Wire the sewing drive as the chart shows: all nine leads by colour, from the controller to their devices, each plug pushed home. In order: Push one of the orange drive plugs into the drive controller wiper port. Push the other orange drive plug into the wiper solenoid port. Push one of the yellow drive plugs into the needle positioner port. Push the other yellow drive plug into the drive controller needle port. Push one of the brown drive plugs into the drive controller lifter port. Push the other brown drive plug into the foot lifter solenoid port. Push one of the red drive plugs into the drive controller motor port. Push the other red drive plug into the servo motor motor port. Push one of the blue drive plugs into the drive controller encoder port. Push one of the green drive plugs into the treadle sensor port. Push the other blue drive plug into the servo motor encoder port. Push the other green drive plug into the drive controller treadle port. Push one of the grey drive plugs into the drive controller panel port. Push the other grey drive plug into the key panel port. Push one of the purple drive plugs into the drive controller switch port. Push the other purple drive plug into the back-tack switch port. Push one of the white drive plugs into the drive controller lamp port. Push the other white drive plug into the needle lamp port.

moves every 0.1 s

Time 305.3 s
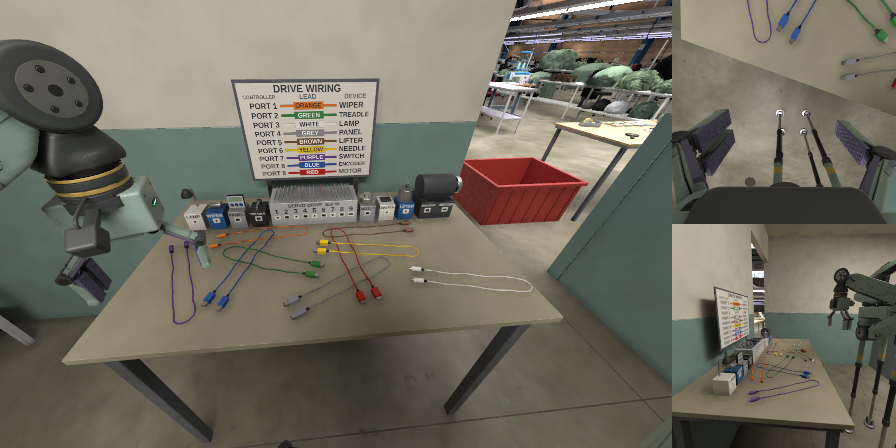C536 R434568310500600500591500541120e410549234 E476536

hold
R500498500
R500492500e500492500
R500487500e500486500
R500488500e500487500
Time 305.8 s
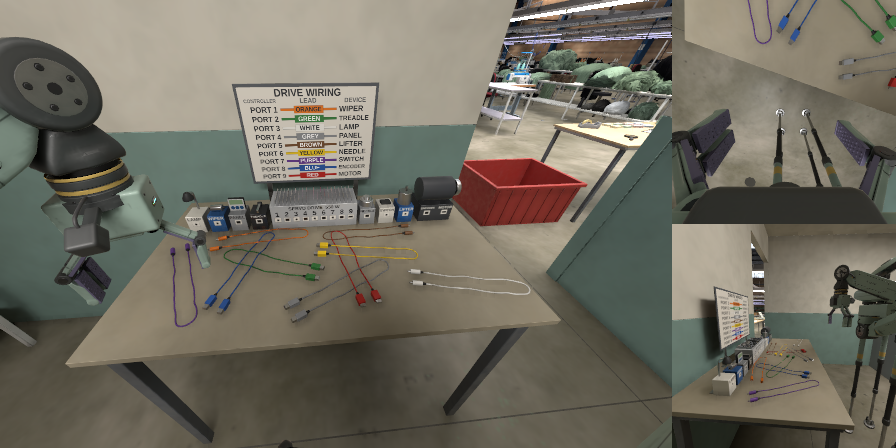C535 R434568310500600500591500541120e410549234 E476536

R500494500e500493500
hold
hold
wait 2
B503500496
B513498484
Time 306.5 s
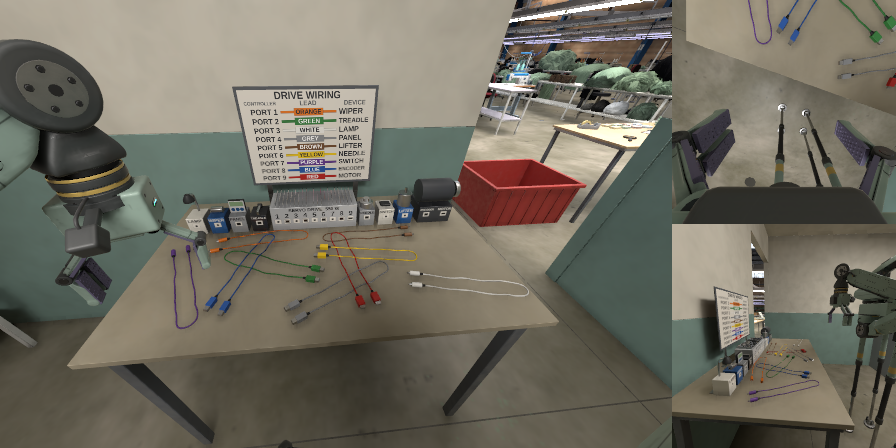C535 R434568310500600500591500541120e410549234 E476536

B526495467
B538493451
B546491441
B549490438
B548490438
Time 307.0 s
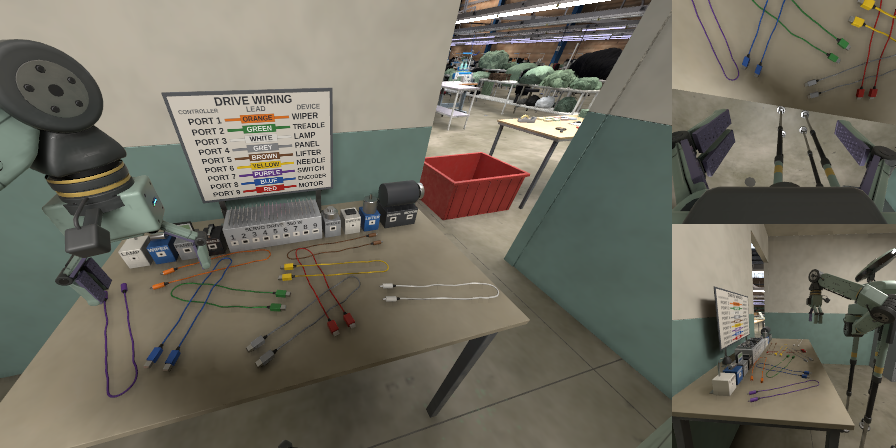C535 R434568310500600500591500541120e410549234 E476536

B543491444
B534493456
B521496472
B507499489
hold
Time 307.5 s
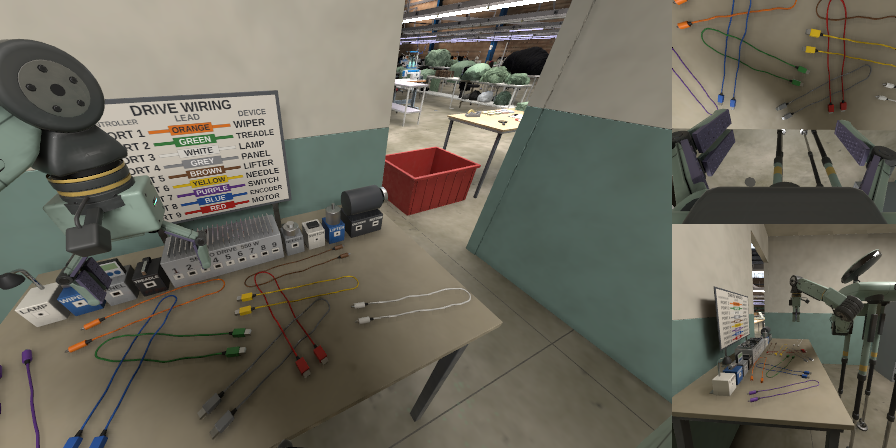C536 R434568310500600500591500541120e410548233 E476536

hold
hold
hold
hold
hold
E510502
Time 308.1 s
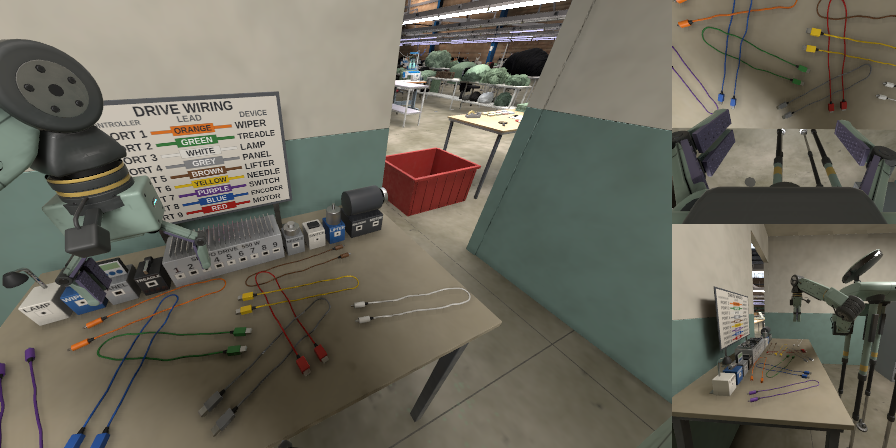C536 R434568310500600500591500541120e410549234 E476536

E535506
E564511
E583514
E582514
E559510
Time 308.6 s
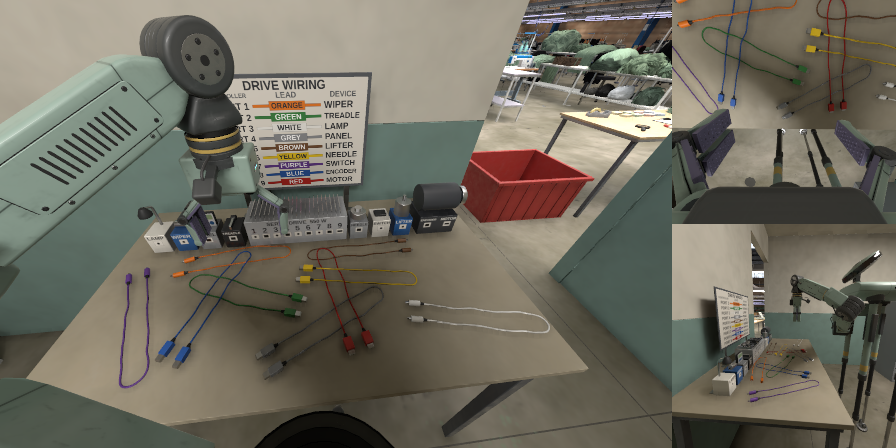C539 R465567328500600500600500508120e417547264 E496539

hold
hold
hold
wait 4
R501500500
R503501500500499498500
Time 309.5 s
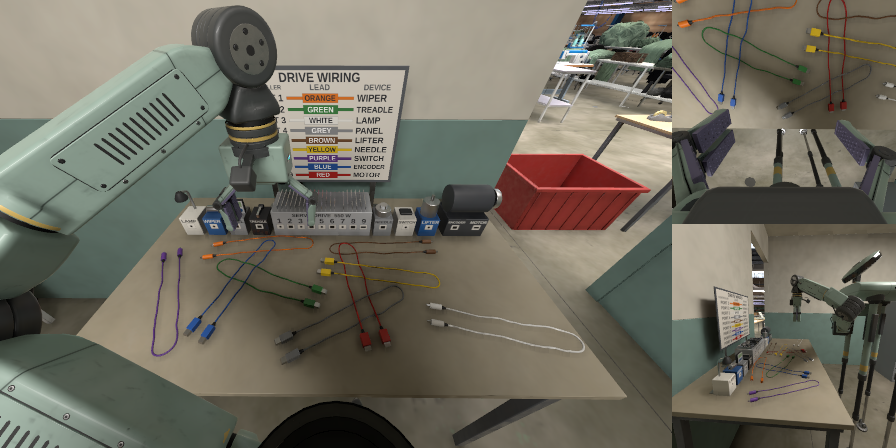C540 R473566330500600500600500500120e419547270 E500540

R506503500500499496500
R510504500500498494500e498502497
R514505500500497492500e498502496
R519506500499496489500e497503495
R522506500499494486500e497506495
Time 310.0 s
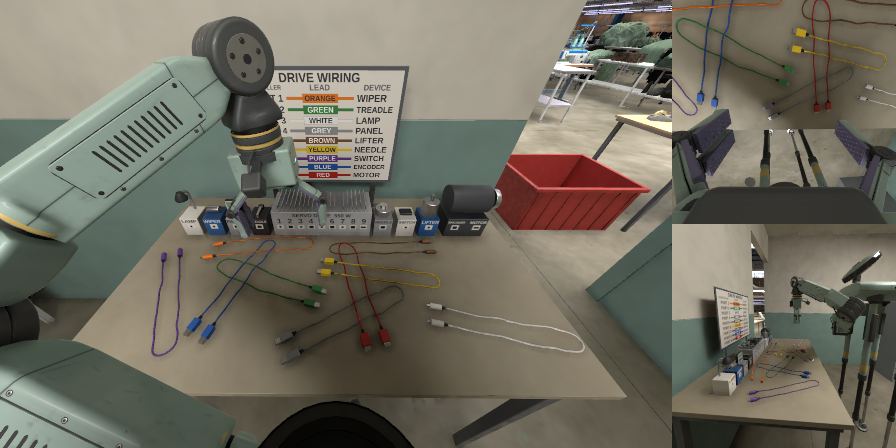C540 R479569330513599500599487505120e418549269 E500540

R526505499498493484500e496507494
R530503499497492482500e495508494
R532500499496490480500e495509493
R535497498495488477500e494511491
R536492498493487475500e494512491
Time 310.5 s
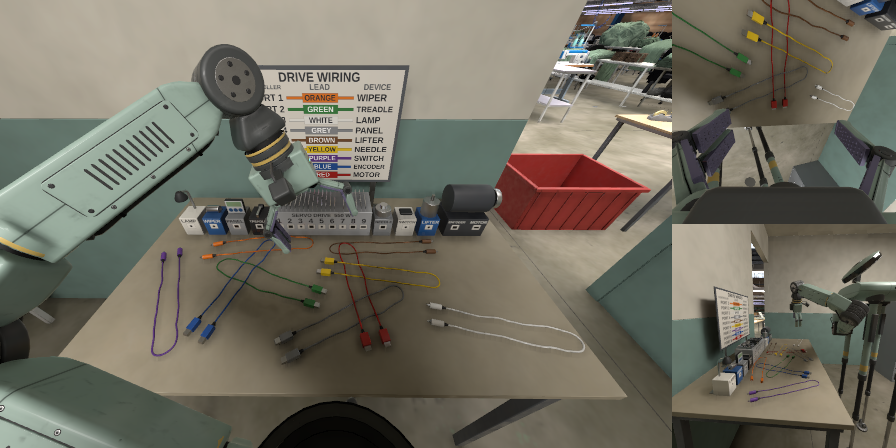C540 R495570330545589499587456523120e416553266 E500540

R538487499491485473500e494512490
R537481501489483471500e494514489
R533475503486482469500e494515489
R530469507483481467500e494516489
R524464511480479466500e494517487
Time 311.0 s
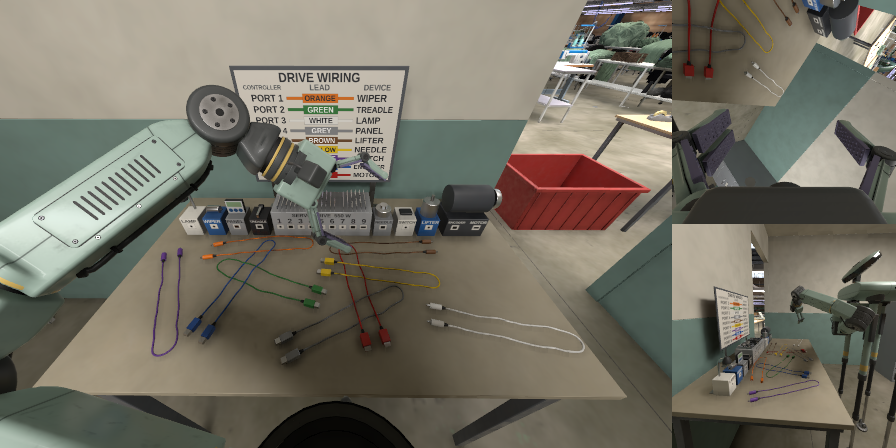C540 R512561330581559502549431554120e413559261 E500540

R516461516477478464500e494518485
R507458521474478463500e494519485
R497459526471478462500e494520484
R487464528470479462500e495523485
R479471529468480460500e495527483
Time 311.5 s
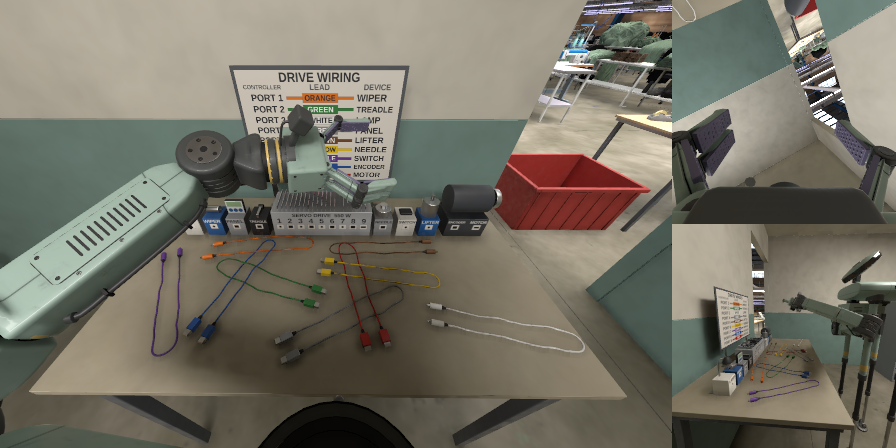C540 R516538343596499529473464589120e411568253 E500540

R475479525466483459500e496533485
R474488519465486458500
R474497514464488457500
R474506511463491459500
R471514514461492459500
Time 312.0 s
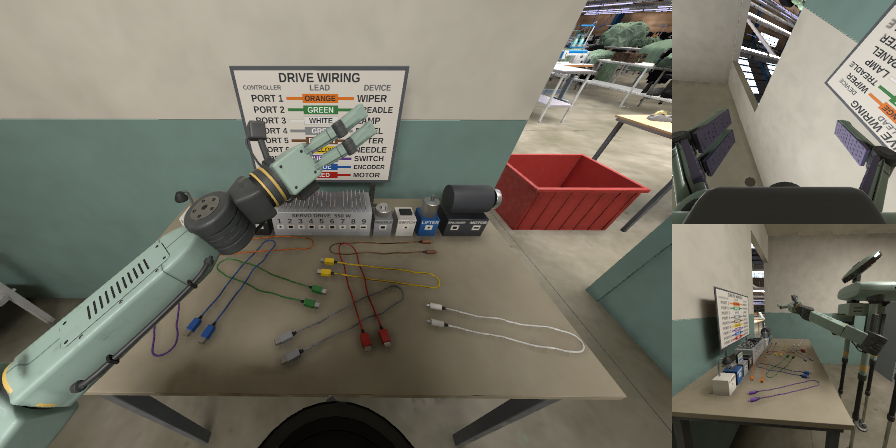C540 R502533352568465564458554573120e410587245 E500540

R467521520459491461500
R462529526456489461500
R461534526455488464500e498486492
R462540519455486466500
R465546510456484467500
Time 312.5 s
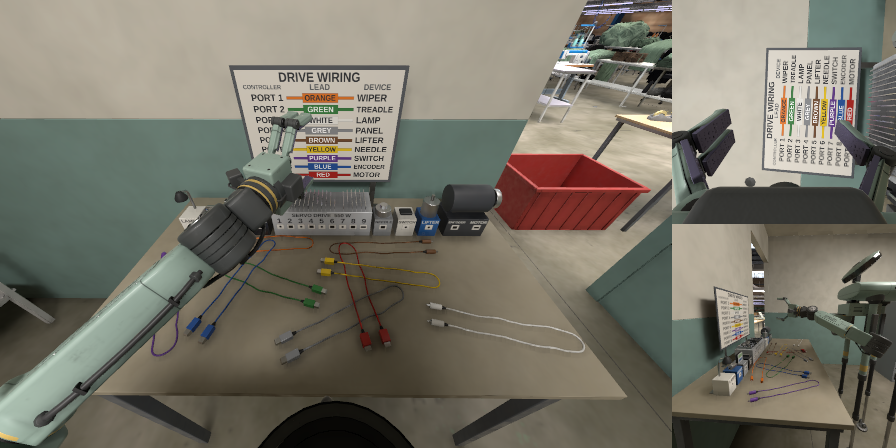C540 R483550364534496594510599501120e410586240 E500540

R471548498459483470500
R476550489459482472500
R479550480459480474500e501474497
R480546475461479477500e501480502
R479541474462477480500e501479508
